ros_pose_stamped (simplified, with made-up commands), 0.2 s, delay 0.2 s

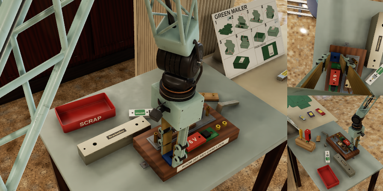R 633 299 70, 0 0 -100, -3 100 0, 41. Base. Camera 241 -161 778, 42 66 -63, 84 -54 0
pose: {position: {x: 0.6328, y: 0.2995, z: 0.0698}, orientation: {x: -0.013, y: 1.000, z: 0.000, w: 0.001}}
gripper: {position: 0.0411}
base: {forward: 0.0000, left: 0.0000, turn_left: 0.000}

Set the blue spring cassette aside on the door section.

pose: {position: {x: 0.6332, y: 0.2997, z: 0.0700}, orientation: {x: -0.013, y: 1.000, z: 0.000, w: 0.000}}
gripper: {position: 0.0573}
base: {forward: 0.0000, left: -0.0001, turn_left: 0.000}
